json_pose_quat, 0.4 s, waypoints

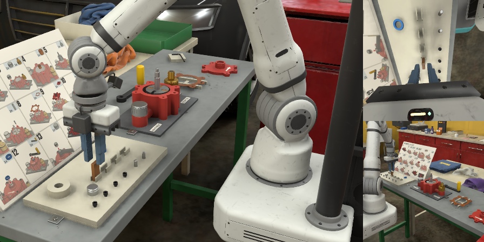R 408 291 58, 0 1 -100, -100 0 0, 20. Camera -94 989 558, 35 -83 -44, -92 -40 1
{"arm": {"position": [0.408, 0.291, 0.058], "rotation": [0.003, -0.708, 0.706, 0.001], "gripper": 0.020}}

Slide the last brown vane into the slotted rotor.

{"arm": {"position": [0.408, 0.291, 0.048]}}
